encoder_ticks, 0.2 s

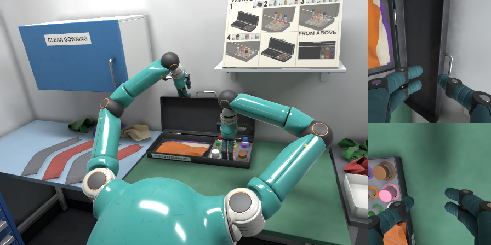R joints 144 72 -69 116 115 -101 -100, 436 -134 141, 14 1 -99, -99 1 -14, 44, tips 0 -31 146, 12 30 147, -12 30 147. L joints 152 55 -66 78 -103 97 53, 648 99 321, 69 -2 -72, 72 -1 69, 21, tips 0 20 145, 12 -19 146, -12 -19 146. Torso joints 266. Base. Camera -465 -302 698, 85 33 -42, 33 -94 -8
3690,2864,1266,3368,3355,894,916,44,0,-31,146,12,30,147,-12,30,147,3780,2668,1292,2936,880,3151,2657,21,0,20,145,12,-19,146,-12,-19,146,266,0,0,2048

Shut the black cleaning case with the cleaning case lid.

3676,2920,1281,3402,3372,886,896,46,0,-33,146,12,31,147,-12,31,147,3790,2611,1278,2853,839,3113,2630,17,0,17,145,12,-18,146,-12,-17,146,266,0,0,2048
